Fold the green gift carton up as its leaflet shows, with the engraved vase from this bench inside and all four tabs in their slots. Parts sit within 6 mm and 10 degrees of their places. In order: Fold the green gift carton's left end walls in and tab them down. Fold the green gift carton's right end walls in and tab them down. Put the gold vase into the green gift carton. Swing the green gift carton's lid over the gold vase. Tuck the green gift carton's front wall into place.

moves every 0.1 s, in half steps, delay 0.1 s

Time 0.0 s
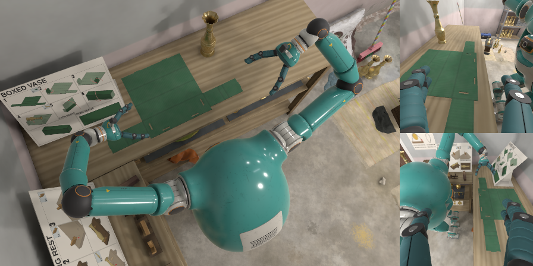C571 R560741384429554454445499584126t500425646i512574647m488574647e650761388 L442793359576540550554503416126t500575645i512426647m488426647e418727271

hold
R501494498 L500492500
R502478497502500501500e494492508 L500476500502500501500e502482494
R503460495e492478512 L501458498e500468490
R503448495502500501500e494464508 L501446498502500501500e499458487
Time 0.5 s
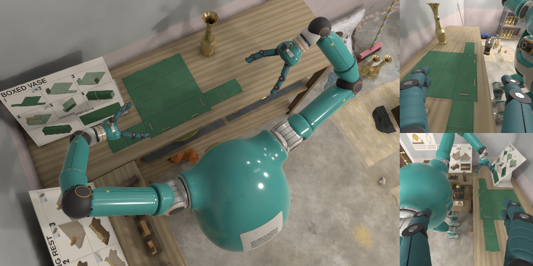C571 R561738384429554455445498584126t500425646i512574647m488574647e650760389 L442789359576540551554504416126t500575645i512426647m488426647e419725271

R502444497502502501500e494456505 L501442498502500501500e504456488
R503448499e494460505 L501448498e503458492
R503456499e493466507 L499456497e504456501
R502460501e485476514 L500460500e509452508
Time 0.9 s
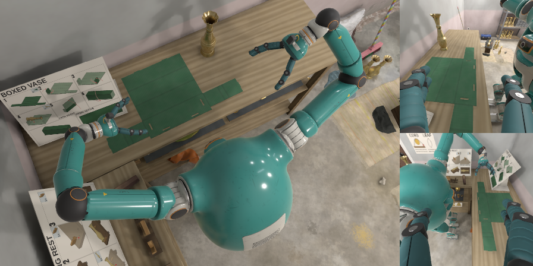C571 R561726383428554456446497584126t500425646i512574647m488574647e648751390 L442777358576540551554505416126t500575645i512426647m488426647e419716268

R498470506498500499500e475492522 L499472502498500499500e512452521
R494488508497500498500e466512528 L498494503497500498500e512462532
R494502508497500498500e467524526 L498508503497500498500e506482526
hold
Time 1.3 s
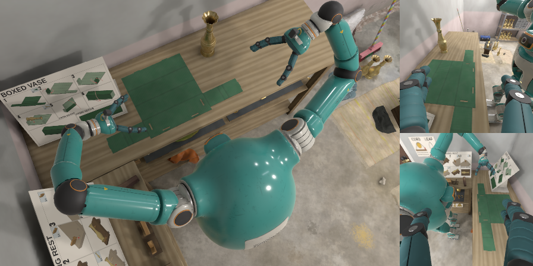C571 R561721384429554455445498584126t500425646i512574647m488574647e643749394 L442772358577540550554503416126t500575645i512426647m488426647e421706272

R499502502
L501494498
hold
B496499500
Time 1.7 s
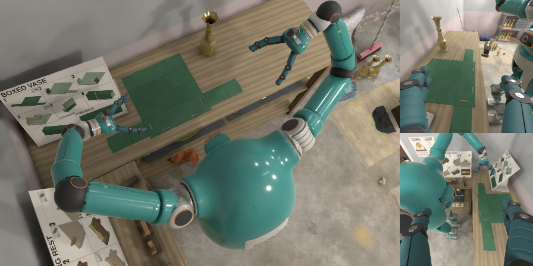C571 R560721384429554454445499584126t500425646i512574647m488574647e641751396 L442773358577540550554503416126t500575645i512426647m488426647e421706274

B485497500
B470495500
B457493500
B452492500
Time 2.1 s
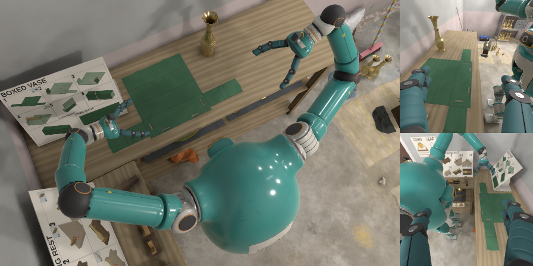C571 R565722379429554454445499584126t500425646i512574647m488574647e645751391 L447773353577540550554502416126t500575645i512426647m488426647e425706269

B457493501
B470495501
B487497500
hold
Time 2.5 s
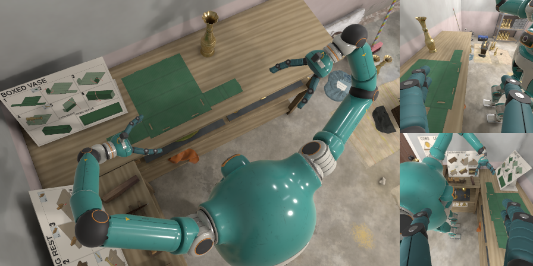C571 R577721363429554455445498584126t500425646i512574647m488574647e656751377 L458772337576540551554503416126t500575645i512426647m488426647e437706254

hold
hold
hold
L502498497
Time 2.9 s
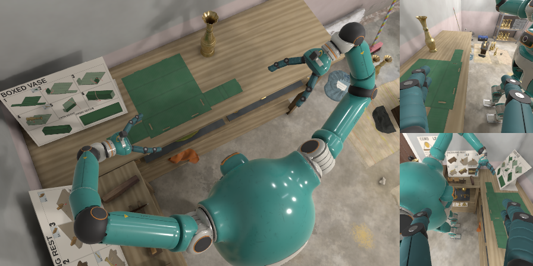C571 R576721365429554454445499584126t500425646i512574647m488574647e656751377 L457773339577540550554503416126t500575645i512426647m488426647e437706254

hold
hold
hold
hold
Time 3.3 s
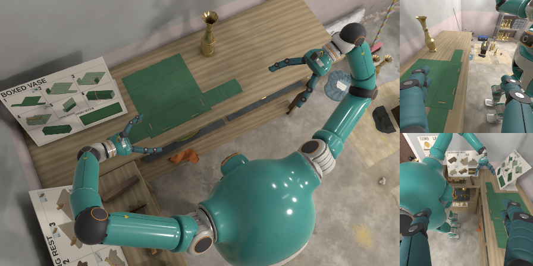C571 R576721365429554454445499584126t500425646i512574647m488574647e656751376 L457773339577540550554503416126t500575645i512426647m488426647e437706254

hold
hold
hold
hold
R500500500 L500500500
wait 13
R474528506501514496500t500503500i500497500m500497500 Lt500497500i500504500m500504500
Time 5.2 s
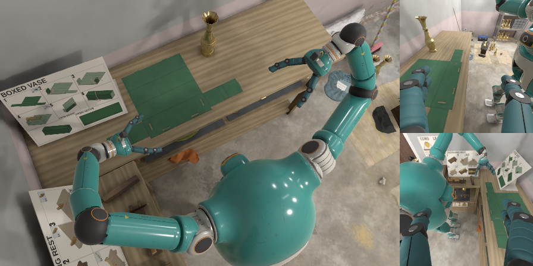C571 R576721365429554454445499584126t500425646i512574647m488574647e656751376 L457773339577540550554503416126t500575645i512426647m488426647e437706254

R448558512498528492500t500512500i500489500m500489500 Lt500488500i500512500m500512500
R438568516500534490500i500488500m500488500 Lt500488500i500512500m500512500
R438566516500536490500t500510499i500489499m500489499 Lt500490500i500511500m500511500
R438566516500536490500t500507499i500491499m500491499 Lt500493500i500511500m500511500
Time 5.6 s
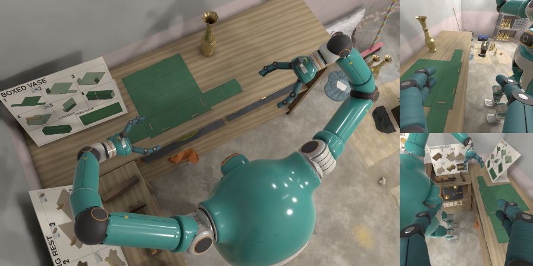C571 R565733368425558469463502593108t500436646i512562647m488562647e658753375 L457773339577540550554503416108t500563646i512438647m488438647e437706254

R438568516500536493500t500506500i500496500m500496500 Lt500494500i500511500m500511500
R435568516500536493500t500501501i500498500m500498500 Lt500495500i500511500m500511500
R437566517498536492500t500508502i500489501m500489501 Lt500494500i500511498m500511498
R438566516500536490500t500502500i500498500m500498500 Lt500493499i500511493m500511493
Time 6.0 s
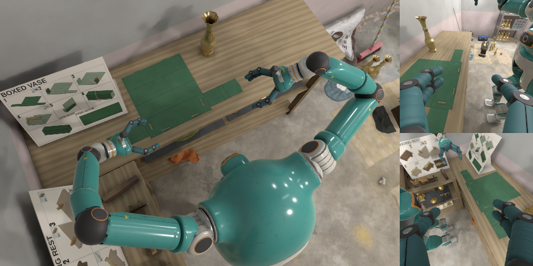C571 R551748371424564488488505599097t500442646i512556647m488556647e660749373 L457773339577540550554503416087t500556646i512451647m488451647e437706254

R438566516501536491500i500498500m500498500 Lt500491499i500512487m500512487
R435566516500536493500t500499499i500504500m500504500 Lt500491497i500512486m500512486
R435568516498536492500 Lt500491494i500504493m500504493
R435566516500534490500 Lt500491491i500503496m500503496
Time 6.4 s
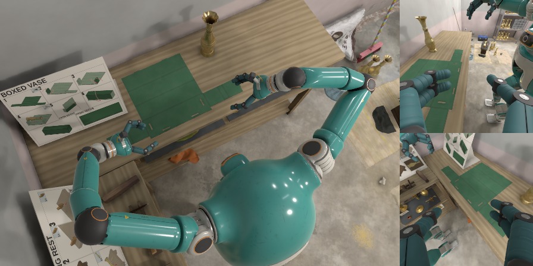C571 R537763375428569507515505599091t500445646i512553647m488553647e652746380 L457773339576540550554503416060t500545644i512468633m488468633e437706254

R434566515501534491500 Lt500489487
R434566515501536491500 Lt500490495
R434566515500536490500 Lt500492501i500507497m500507497
R434566515500536490500 Lt500503502i500501500m500501500
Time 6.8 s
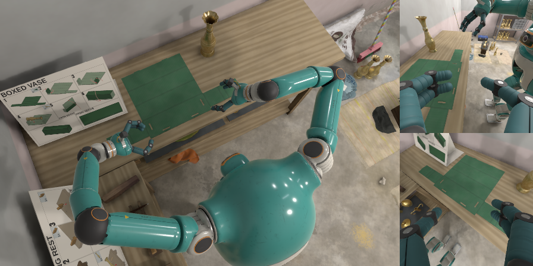C571 R523777378437574524539503592092t500445646i512554647m488554647e630753391 L457773339576540550554503416045t500532633i512469631m488469631e437706254

R435568516501536491500 Lt500501495
R435568516501536491500 Lt500500496i500500501m500500501
R434566515500536490500 Lt500492497i500505498m500505498
R435566516500534490500 Lt500499498i500498500m500498500
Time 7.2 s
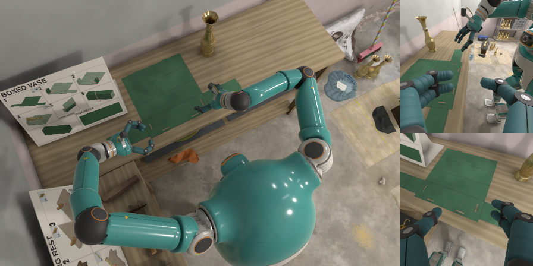C571 R509792382451578539562500578092t500445646i512554647m488554647e606761394 L457773339576540550554503416043t500532631i512472630m488472630e437706254

R435566516501534491500
R435568516501534491500 Lt500503499i500496501m500496501
R438562516501532491500
R462538510501520496500
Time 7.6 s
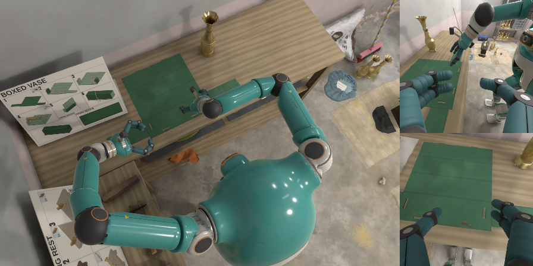C571 R495806386469582549580495560092t500445646i512554647m488554647e584768390 L457773339576540550554503416044t500531629i512470630m488470630e437706254

hold
hold
R503500499500500500500
hold
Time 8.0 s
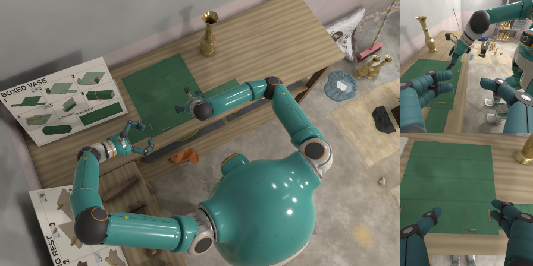C571 R492809386473582551583494555092t500445646i512554647m488554647e577770387 L457773339577540550554503416044t500531629i512470630m488470630e437706254

hold
hold
hold
L499500497503502502500
L495500494505504506500
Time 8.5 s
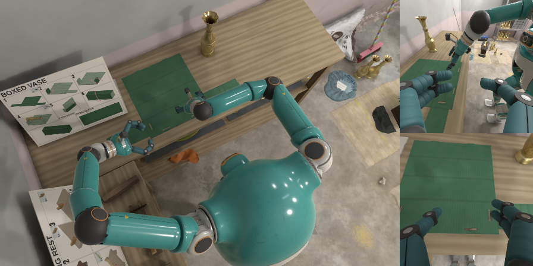C571 R492809386473582551583493555092t500445646i512554647m488554647e577770387 L457773339577540550554503416044t500531629i512470630m488470630e437706254

L491500492509506511500
L489500488514510515500
L487500484518514520500e499500487
L482500480523516523500e501498481
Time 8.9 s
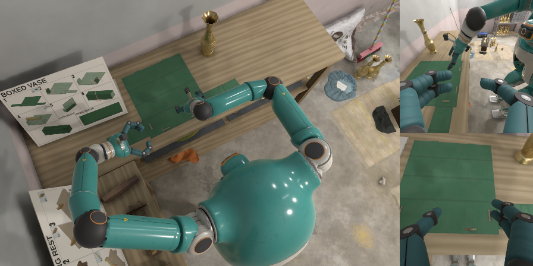C571 R492809386473582551583494555092t500445646i512554647m488554647e577770387 L456773337576542550549513414044t500531629i512470630m488470630e437706252

L479500478527518528500e500500476
L477504474530522530500e498504472
L473504472532526534500e497506469
L473508469534530538500e497508469
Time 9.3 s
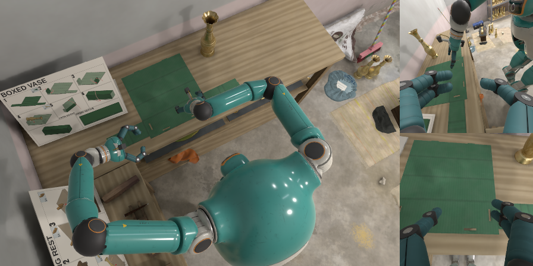C571 R492809386473582551583494555092t500445646i512554647m488554647e577770387 L451773332573548548532539413044t500531629i512470630m488470630e437706246

L471510468536534539500e497510466
L470512467538536541500e496512468
L465516466541540543500e494516467
L465522466541544546500
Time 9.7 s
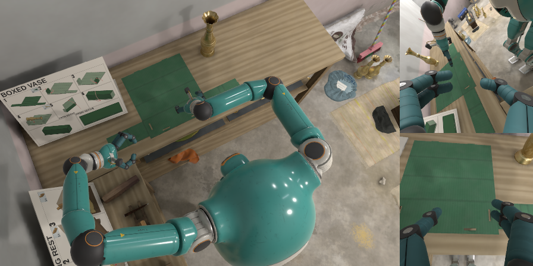C571 R492809386473582551583494555092t500445646i512554647m488554647e577770387 L445776325568557546495566425044t500531629i512470630m488470630e436709239

L466524469542548548500
L466526472542552548500
L465530473542554548500
L465534476541558550500e489534478
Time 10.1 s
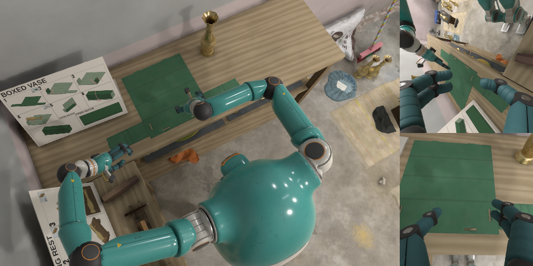C571 R492809386473582551583494555092t500445646i512554647m488554647e577770387 L437781318562567542448574458044t500531629i512470630m488470630e434714232

L466536482539562549500e485542480
L467540487538564551500e486540488
L467540492536566549500
L470540498535570548500
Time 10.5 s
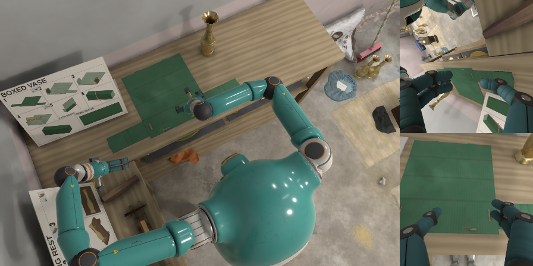C571 R492809386473582551583494555092t500445646i512554647m488554647e577770387 L429789314552577538416552511044t500531629i512470630m488470630e431722228

L469540503532572549500e483540503
L472538509530574548500e484536509
L473536518529576547500e484536513
L472532522526576547500e484534520
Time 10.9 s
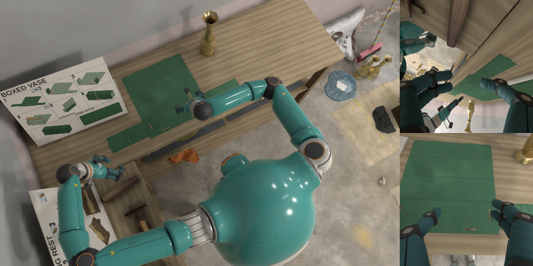C571 R492810386473582551583493555092t500445646i512554647m488554647e577770387 L422799314541585532424512564044t500531629i512470630m488470630e427731228

L475530526524574546500e485532521
R500504500 L477530530521574544500e487530523
L478520536518572544500e487524530
Re499504502 L481518538515570542500e487522533
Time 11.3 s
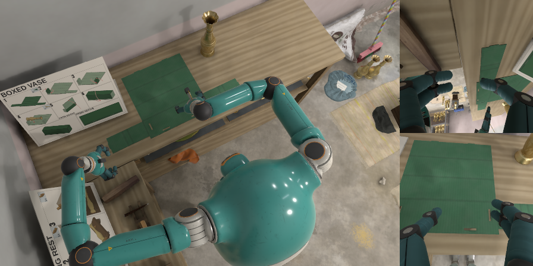C571 R492809386473582551583494555092t500445646i512554647m488554647e577770387 L416805320528592529473479594044t500531629i512470630m488470630e424739233

L482510541513568541500e490518532
L482506541510564538500e491516535
L484506540507560536500e493510531
L487502540506556533500e494508530
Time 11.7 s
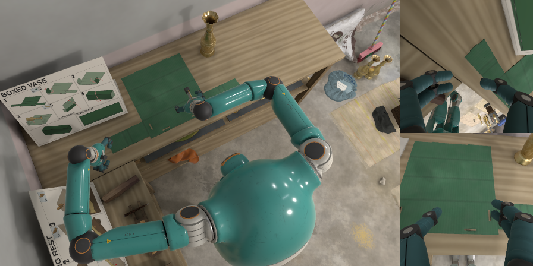C571 R492809386473582551583494555092t500445646i512554647m488554647e577770387 L412808328513595527531470590044t500531629i512470630m488470630e422743240

L489494541504552532500e495508528
L489496536504546529500e495510528
L491494535503542527500e496506527
L494494530501536523500e498502520
